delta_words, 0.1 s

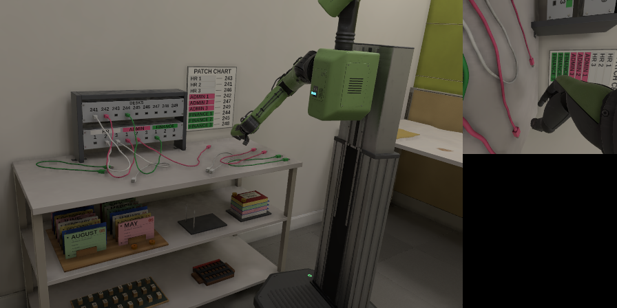R 95 525 1944, 39 60 70, -85 -6 53, 17, tips 15 24 124, 16 69 125, 6 44 74, -10 40 66. Base. Camera 1352, 2 30 95, 100 -7 0

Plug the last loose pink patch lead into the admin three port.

R right 0 tipaway 0 close 1t501501500i500500500m499500500r500500500 B499500473
